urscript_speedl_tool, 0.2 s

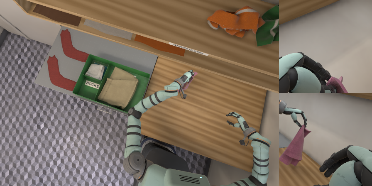R 547 1010 51, -46 85 26, -1 -30 95, 26, tips 12 20 104, 18 59 105, 3 58 105. L 335 1004 326, 58 75 32, -40 61 -68, 3, tips 13 -31 105, 18 -48 105, 3 -46 105. Base. Camera 2073, 0 98 21, 100 0 0

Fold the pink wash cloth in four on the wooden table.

speedl(in_tool([0.031, 0.064, -0.035, -0.22, 0.26, 0.29]), a=5) # right
rq_move(174) # right
set_thumb([0.000, 0.000, 0.000]) # right
set_index([0.000, 0.000, 0.000]) # right
set_middle([0.000, 0.000, 0.000]) # right
speedl(in_tool([0.162, 0.018, -0.070, -0.16, 0.34, -0.09]), a=5) # left
rq_move(252) # left
set_thumb([0.000, 0.000, 0.000]) # left
set_index([0.000, 0.000, 0.000]) # left
set_middle([0.000, 0.000, 0.000]) # left
set_base([0.000, 0.000, 0.00])
